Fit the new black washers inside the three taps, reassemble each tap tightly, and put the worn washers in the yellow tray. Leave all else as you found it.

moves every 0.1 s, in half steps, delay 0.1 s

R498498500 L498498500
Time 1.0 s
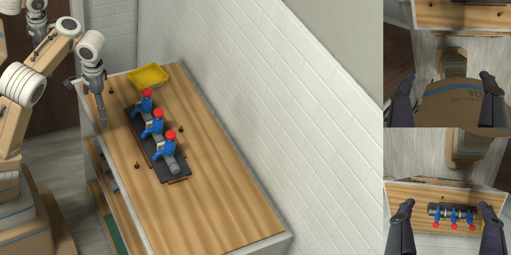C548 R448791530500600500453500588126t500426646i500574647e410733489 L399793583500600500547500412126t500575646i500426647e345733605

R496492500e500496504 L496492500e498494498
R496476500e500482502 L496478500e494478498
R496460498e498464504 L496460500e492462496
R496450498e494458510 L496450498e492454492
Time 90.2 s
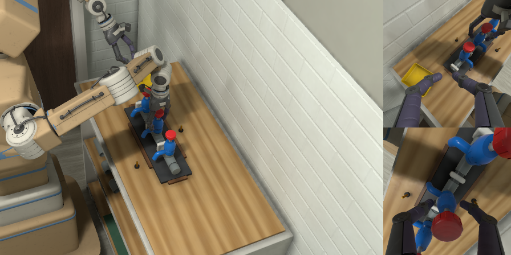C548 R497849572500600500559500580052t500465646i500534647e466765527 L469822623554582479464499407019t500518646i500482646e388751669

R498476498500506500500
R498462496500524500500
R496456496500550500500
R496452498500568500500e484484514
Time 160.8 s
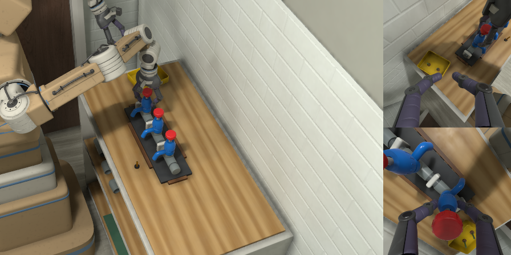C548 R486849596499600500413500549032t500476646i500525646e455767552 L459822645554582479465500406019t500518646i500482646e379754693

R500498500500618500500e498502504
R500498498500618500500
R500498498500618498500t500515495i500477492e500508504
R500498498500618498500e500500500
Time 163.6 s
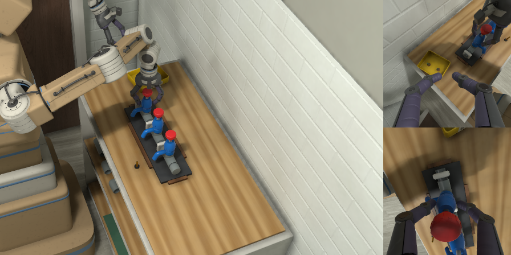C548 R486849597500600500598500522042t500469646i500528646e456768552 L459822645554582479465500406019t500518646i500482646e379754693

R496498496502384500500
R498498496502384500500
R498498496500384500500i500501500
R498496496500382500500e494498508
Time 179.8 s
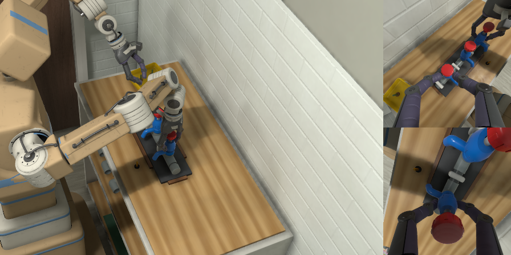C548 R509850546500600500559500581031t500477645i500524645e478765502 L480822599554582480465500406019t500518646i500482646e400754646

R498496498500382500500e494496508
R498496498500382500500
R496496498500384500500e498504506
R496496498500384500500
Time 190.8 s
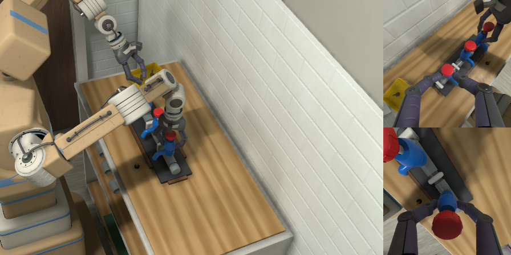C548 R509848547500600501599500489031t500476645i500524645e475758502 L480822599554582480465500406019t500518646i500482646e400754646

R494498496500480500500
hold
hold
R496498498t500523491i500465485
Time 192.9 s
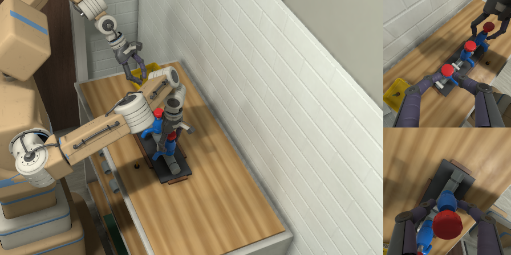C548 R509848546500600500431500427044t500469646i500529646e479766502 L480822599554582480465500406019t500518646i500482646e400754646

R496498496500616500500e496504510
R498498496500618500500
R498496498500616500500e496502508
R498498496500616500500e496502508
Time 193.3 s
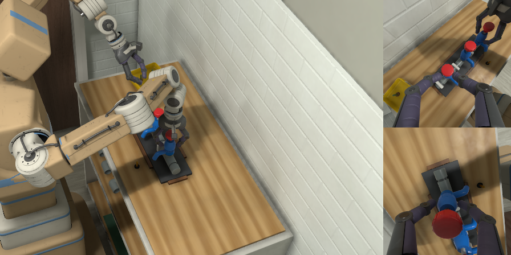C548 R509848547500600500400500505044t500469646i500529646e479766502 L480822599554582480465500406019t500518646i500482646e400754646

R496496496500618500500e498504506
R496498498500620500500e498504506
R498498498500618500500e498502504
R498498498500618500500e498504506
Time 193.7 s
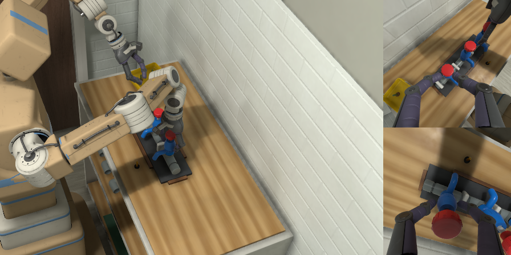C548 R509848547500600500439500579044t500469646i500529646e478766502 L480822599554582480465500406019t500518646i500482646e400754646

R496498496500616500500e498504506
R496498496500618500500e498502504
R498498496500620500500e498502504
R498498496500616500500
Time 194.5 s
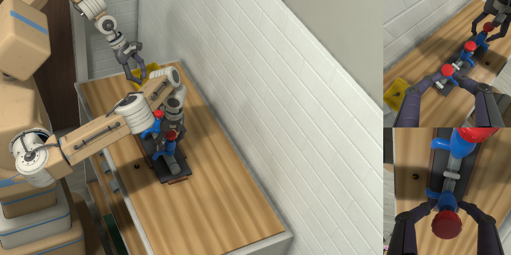C548 R509848546499600500587500549044t500469646i500529646e479767502 L480822599554582480465500406019t500518646i500482646e400754646

R498498498500560500500
R496498498500522500500
hold
hold
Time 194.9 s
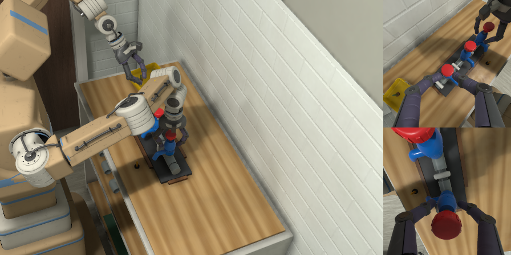C548 R509848547500600500599500514044t500469646i500529646e479768502 L480822599554582480465500406019t500518646i500482646e400754646

R498498496t500505500i500496501
R498498496500498500500
Rt500505500i500495500
R498498496500498500500t500501500i500494500
Rt500501499i500498499
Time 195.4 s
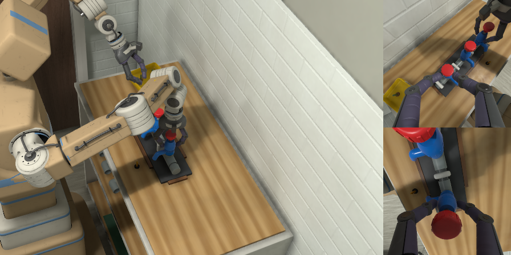C548 R509848546500600500599500515037t500473646i500527647e479768502 L480822599554582480465500406019t500518646i500482646e400754646

R496498496500492500500t500516495i500478492
R496498496500468500500t500531486i500459478
R496496496502438500500t500540479i500448465
R498496496502410500500e492480502
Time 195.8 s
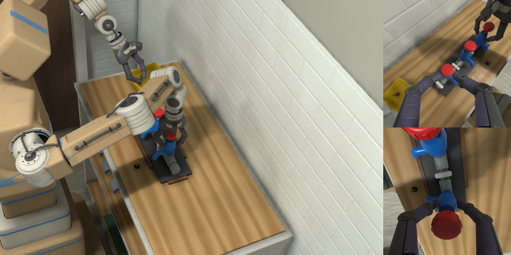C548 R509848546499600500597501525032t500475646i500524646e479767502 L480822599554582480465500406019t500518646i500482646e400754646

R498496498500392500500
R498494498500386498500
R498494498500386500500
R498494496500386500500e496498506
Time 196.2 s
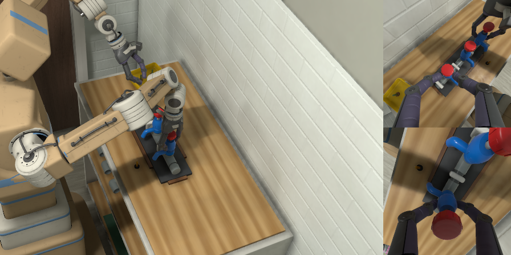C548 R509848546500600500554500584031t500476645i500523646e477763502 L480822599554582480465500406019t500518646i500482646e400754646

R498494498500384500500e500508506
R498494498500384500500
R498494498500384500500e498506506
R498494498500384500500
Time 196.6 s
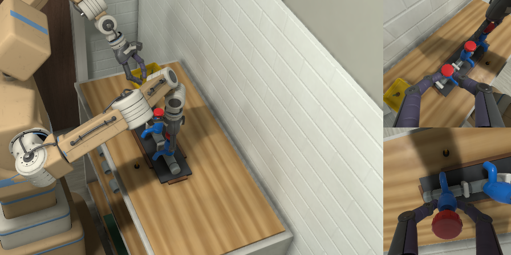C548 R509848546500600500473500596031t500476645i500524646e477762502 L480822599554582480465500406019t500518646i500482646e400754646

R498494498500382500500e498506508
R498494498500382500500
R498494496500382500500e498504506
R498494498500386500500e500508504
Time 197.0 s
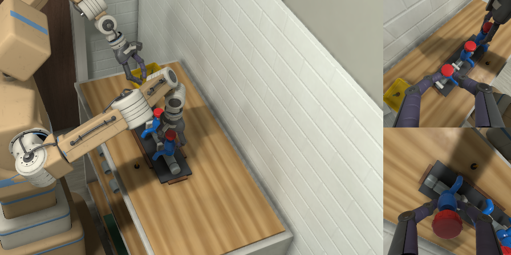C548 R509848546500600500409500542031t500476645i500524646e477762502 L480822599554582480465500406019t500518646i500482646e400754646

R498494498500384500500e500508506
R498494496500382500500
R498494496500384500500e498500502
R498494496500384500500e498502504
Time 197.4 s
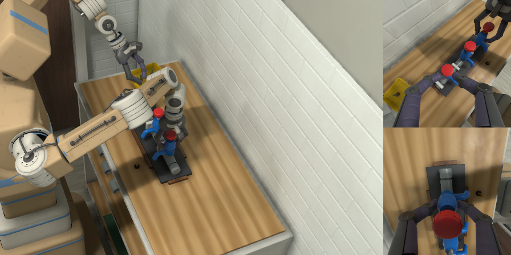C548 R509848546500600500405500469031t500476645i500524646e477762502 L480822599554582480465500406019t500518646i500482646e400754646

R498494496500382500500e500506504
R498492496500384500500
R498492496500382500500e498502504
R498492496500384500500e500504502
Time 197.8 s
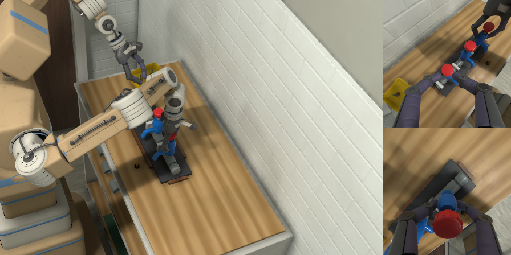C548 R509848546500600500461500408031t500476645i500524646e477761502 L480822599554582480465500406019t500518646i500482646e400754646

R498492496502384500500e502506502
R498492496502382500500e500504504
R498492496500384500500e496498506
R498492496500384500500
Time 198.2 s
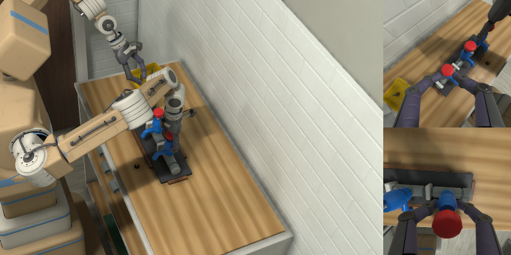C548 R509848546500600500553500415031t500476645i500524646e477762501 L480822599554582480465500406019t500518646i500482646e400754646

R498492496500386500500
R498492496500390500500
R498492498500406500500
R498492496500440500500
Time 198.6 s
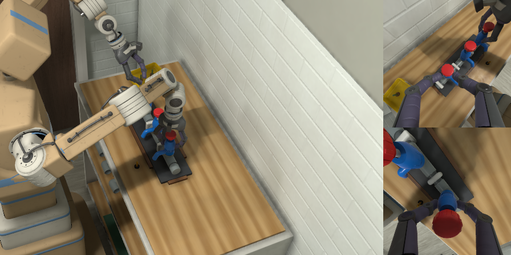C548 R509848546500600500598500482031t500476645i500524646e475758502 L480822599554582480465500406019t500518646i500482646e400753646

hold
hold
hold
R498488498 L504498488
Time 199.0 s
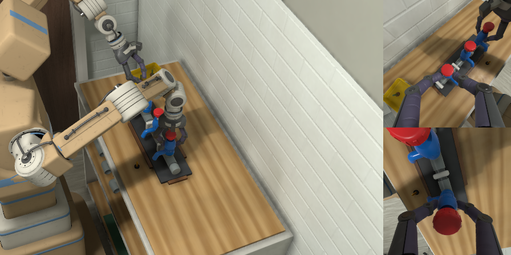C548 R509847546500600500600500508031t500476645i500524646e474756502 L480822599554582480465500406019t500518646i500482646e400754646

R498474498 L510500474500502498500
R498460498 L522502454
R498454496 L533506434500504496500
R500450492502502500500 L545508414498506494500
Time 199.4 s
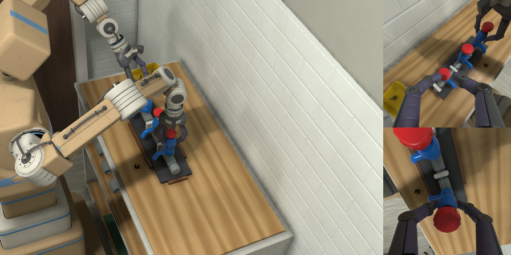C548 R509843546500600500600500508031t500476645i500524646e472753502 L483823594554581479464500407019t500518646i500482646e404754643

R500450484500506500500 L551508401498508492500
R506448458500516500500 L553510397498508492500
R511448430500524500500 L551512399496508492500
R515452408500534500500 L551516399496508492500
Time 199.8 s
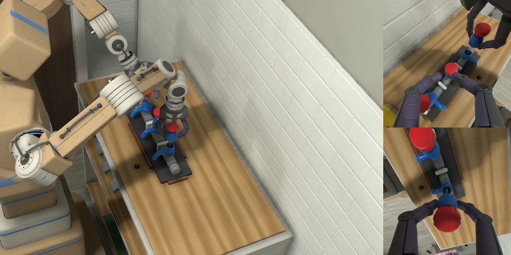C548 R509834544500600500600500505031t500476645i500524646e470747498 L492825577556579476460500408019t500518646i500482646e416756630

R517454396500540500500 L549522403496508492500
R517460392500542502500 L541526420498508492500
R517464394498542502500 L533532436498506494500
R515472402498536500500 L524536456
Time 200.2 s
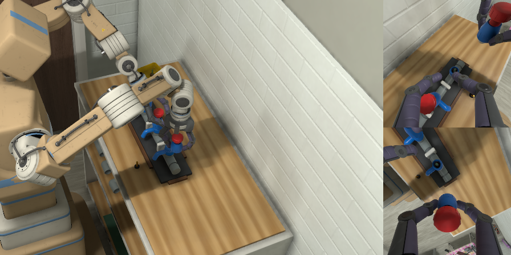C548 R514823522500600501597500476031t500476645i500524646e471739481 L504830555558576470454500411019t500518646i500482646e426763614

R513478416498528500500 L514536472
R509490434498518500500 L504528488
R507498448498510500500 L500518498
R504506468e514518482 L498508500
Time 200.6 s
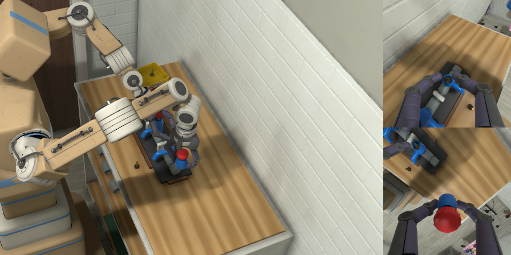C548 R517819505500600501590500456031t500476645i500524646e471737468 L508837547558575469453500412019t500518646i500482646e429769607

R500508486e514518494
R498506496e510512502
R496500500
hold
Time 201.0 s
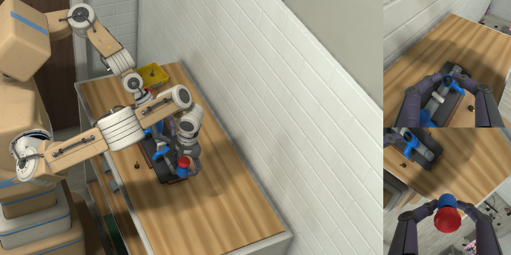C548 R518821498500600500589500454031t500476645i500524646e473740464 L508840547559575469453500412019t500518646i500482646e430770607

hold
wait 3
R496496504 L496496502
hold
hold
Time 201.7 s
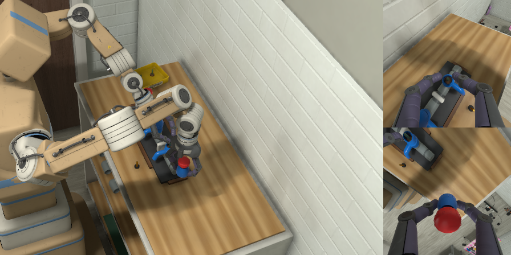C548 R518821499500600500589500454031t500476645i500524646e473740464 L508840547559575469453500412019t500518646i500482646e430770607

hold
L496506502
L496514500
L496524500
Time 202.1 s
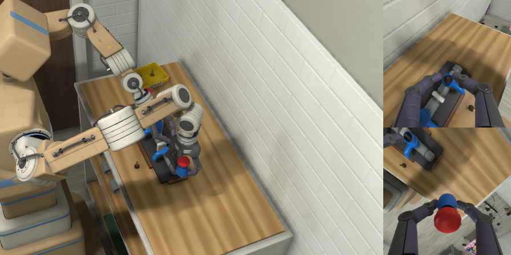C548 R518821499500600500589500454031t500476645i500524646e473740465 L508841547559575469453500412019t500518646i500482646e430770607

L496530500
L496524502
L496512502
R496496502 L496504502
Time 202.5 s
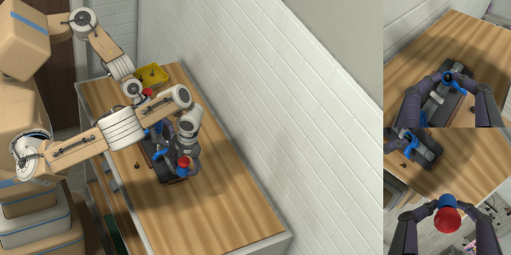C548 R518821499500600500589500454031t500476645i500524646e473740465 L508846547559575469453500412019t500518646i500482646e430774607

hold
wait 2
Lt500496500i500504500
hold
hold
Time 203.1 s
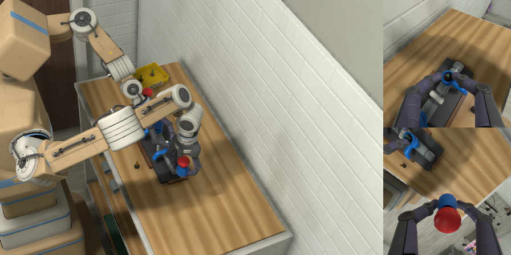C548 R518821499500600500589500454031t500476645i500524646e473740465 L508847547559575469453500412016t500516646i500483646e431774607

Lt500496500i500504500
Li500504500
Lt500496500i500504500
Lt500496500i500504500
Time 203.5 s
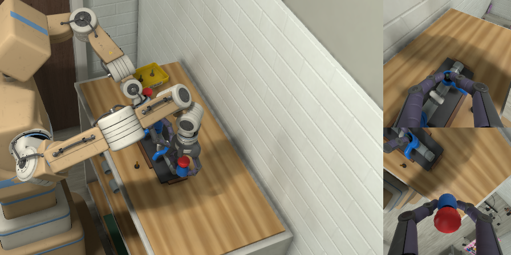C548 R518821499500600500589500454031t500476645i500524646e473740465 L508847547559575469453500412007t500512646i500488646e431774607

Lt500496500i500504500
Lt500501500i500501500
Lt500497498i500506497
Lt500494497i500510495
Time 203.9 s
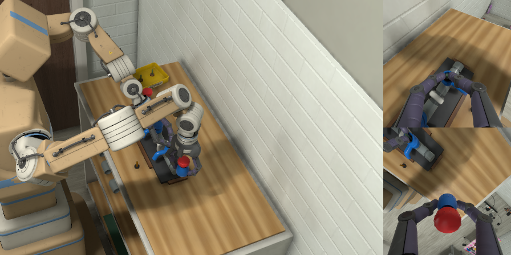C548 R518821499500600500589500454031t500476645i500524646e473740465 L508847547559575469453500412005t500511646i500489647e431774607

Lt500491496i500512494
L496490500t500492497
L496478500i500511496
L496458502
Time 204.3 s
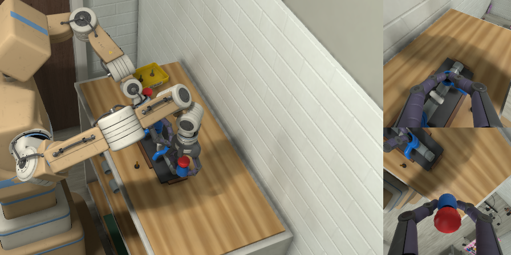C548 R518821499500600500589500454031t500476645i500524646e473740465 L508846547559575469453500412002t500509645i500491646e430774607

L496440504500496498500
L496428508500492498500
L492424516500490500500
L490430528500490502500
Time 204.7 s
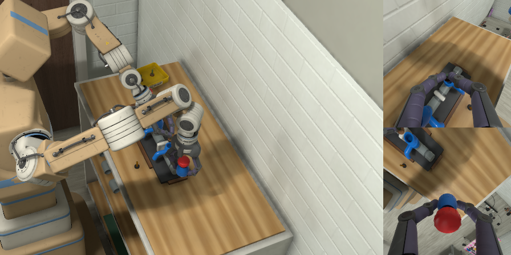C548 R518821499500600500589500454031t500476645i500524646e473740465 L507833549560574471456501410002t500509645i500491646e429767608

L488440542500490500500
L485452554500488500500
L483466566500486500500
L481482576500484500500
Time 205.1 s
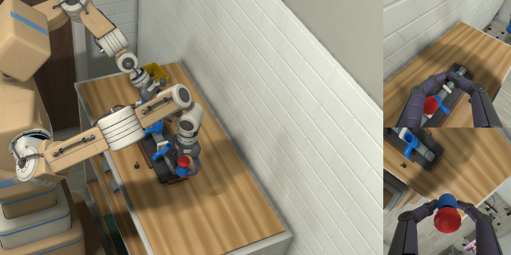C548 R518821499500600500589500454031t500476645i500524646e473740465 L505822558563574476464500407002t500509645i500491646e425759613

L479496586500482500500
L475508600500480500500
L473518612500476502500e469502562
L471522618500474502500
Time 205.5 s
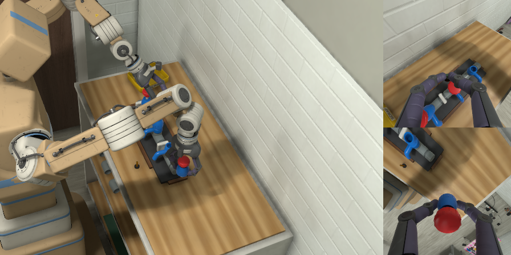C548 R518821499500600500589500454031t500476645i500524646e473740465 L502822575565574483475500403002t500509645i500491646e419757625

L471522618500472500500
L471522618500472500500
L471524622502472500500
L471522620502474500500
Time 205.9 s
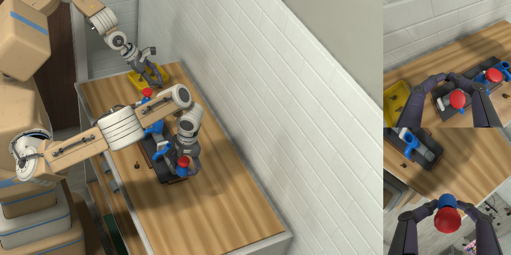C548 R518821499500600500589500454031t500476645i500524646e473740465 L495828604567574498498500400002t500509645i500491646e411759639

L471524620500474500500
L473524616500476500500
L475528604500478500500e466520534
L477534594502480500500
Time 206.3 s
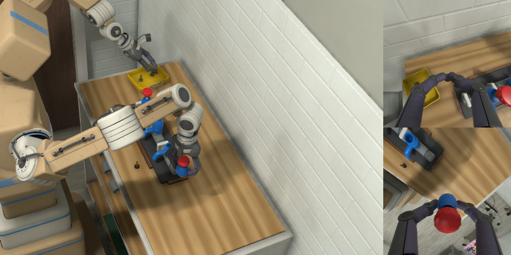C548 R518821499500600500589500454031t500476645i500524646e473740465 L490833630566574510515500401002t500509645i500491646e401763651

L481540582502484500500
L485550566500488500500
L487560552500490500500
L488562538500492500500
